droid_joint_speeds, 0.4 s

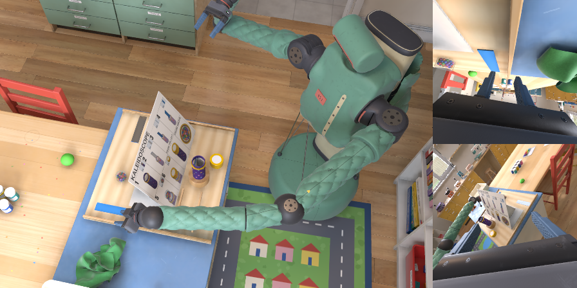R joints 14 66 50 140 -91 97 52, 446 -501 410, 86 19 -48, -1 -93 -38, 110. L joints 85 7 -85 44 -77 43 -31, 1121 -144 69, 43 -61 -66, 85 53 6, 41. Torso joints 477. Base. Camera 1204 563 1744, -31 -39 -87, -80 60 2

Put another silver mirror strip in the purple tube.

[0.00, 0.00, 0.00, 0.01, 0.01, 0.00, 0.01, 0.00, -0.02, 0.05, -0.12, 0.25, -0.12, -0.16, 0.43, 0.63, 0.000, 0.000, 0.000, 0.000]
